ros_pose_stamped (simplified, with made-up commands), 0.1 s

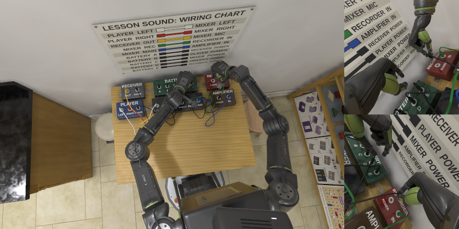R 658 -232 950, 2 -1 -100, 92 38 1, 0, tips 15 38 126, 17 52 126, 6 45 65, -10 42 58, -22 41 52. L 671 -87 970, 36 -31 -88, -67 57 -48, 6, tips 15 -32 124, 16 -62 125, 7 -43 75, -10 -40 66, -21 -39 60. Base. Camera 291 120 1965, 20 -6 -98, -27 -96 0
right_pose: {position: {x: 0.6585, y: -0.2316, z: 0.9497}, orientation: {x: 0.556, y: 0.831, z: -0.002, w: 0.011}}
right_gripper: {position: 0.0000}
right_thumb: {thumb_x: 0.0149, thumb_y: 0.0379, thumb_z: 0.1257}
right_index: {index_x: 0.0165, index_y: 0.0520, index_z: 0.1256}
right_middle: {middle_x: 0.0065, middle_y: 0.0445, middle_z: 0.0651}
right_ring: {ring_x: -0.0103, ring_y: 0.0422, ring_z: 0.0581}
right_little: {little_x: -0.0217, little_y: 0.0407, little_z: 0.0525}
left_pose: {position: {x: 0.6710, y: -0.0868, z: 0.9705}, orientation: {x: -0.404, y: 0.881, z: -0.223, w: 0.104}}
left_gripper: {position: 0.0058}
left_thumb: {thumb_x: 0.0152, thumb_y: -0.0316, thumb_z: 0.1241}
left_index: {index_x: 0.0156, index_y: -0.0615, index_z: 0.1250}
left_middle: {middle_x: 0.0066, middle_y: -0.0433, middle_z: 0.0746}
left_ring: {ring_x: -0.0098, ring_y: -0.0402, ring_z: 0.0663}
left_little: {little_x: -0.0211, little_y: -0.0393, little_z: 0.0595}
base: {forward: 0.0000, left: 0.0000, turn_left: 0.000}

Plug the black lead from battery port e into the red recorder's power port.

right_pose: {position: {x: 0.6591, y: -0.2382, z: 0.9526}, orientation: {x: 0.596, y: 0.794, z: 0.074, w: -0.093}}
right_thumb: {thumb_x: 0.0156, thumb_y: 0.0499, thumb_z: 0.1219}
right_index: {index_x: 0.0182, index_y: 0.0424, index_z: 0.1224}
right_middle: {middle_x: 0.0065, middle_y: 0.0445, middle_z: 0.0659}
right_ring: {ring_x: -0.0098, ring_y: 0.0416, ring_z: 0.0579}
right_little: {little_x: -0.0216, little_y: 0.0407, little_z: 0.0532}
left_pose: {position: {x: 0.6710, y: -0.0869, z: 0.9705}, orientation: {x: -0.404, y: 0.881, z: -0.223, w: 0.104}}
left_gripper: {position: 0.0062}
left_thumb: {thumb_x: 0.0154, thumb_y: -0.0320, thumb_z: 0.1241}
left_index: {index_x: 0.0155, index_y: -0.0615, index_z: 0.1250}
left_middle: {middle_x: 0.0065, middle_y: -0.0433, middle_z: 0.0746}
left_ring: {ring_x: -0.0100, ring_y: -0.0402, ring_z: 0.0662}
left_little: {little_x: -0.0208, little_y: -0.0393, little_z: 0.0595}
